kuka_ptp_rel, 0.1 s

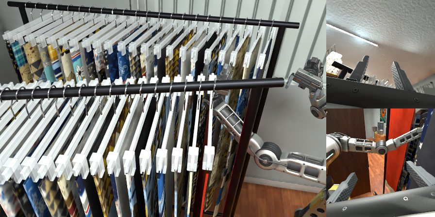R joints 27 38 18 132 -59 83 -32, 301 -151 1263, 10 98 -16, 97 -6 24, 110. L joints 79 0 -18 44 -140 -71 -120, 580 234 1512, -9 35 93, 99 14 4, 51. Torso joints 477. Camera 340 1058 2000, 37 -69 -62, -88 -47 0

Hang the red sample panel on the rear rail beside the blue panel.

L: PTP_REL {A1 1.89, A2 -1.05, A3 0.95, A4 -3.58, A5 0.11, A6 -2.70, A7 -1.84}
